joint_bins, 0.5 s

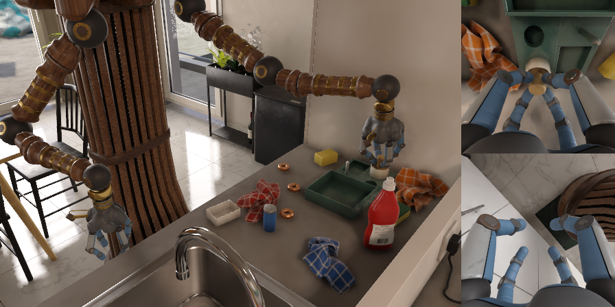R joints -40 -47 43 124 30 -87 -84, 278 -436 779, 0 0 -100, 0 100 0, 70, tips 0 -45 179, 45 0 179, 0 45 179, -45 0 179. L joints -8 60 16 39 -28 -96 35, 909 265 1001, 2 24 -97, -78 -61 -17, 29, tips 0 23 178, 25 0 179, 0 -26 178, -24 -1 180. Torso joints 473. Base. Camera 1223 -991 1686, -54 69 -48, 80 60 -3

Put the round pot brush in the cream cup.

128 128 128 128 128 128 128 91 128 128 128 128 128 128 128 128 128 128 128 128 128 128 128 129 128 128 128 53 128 136 129 138 128 130 128 119 130 118 128 129 128 128 128 128
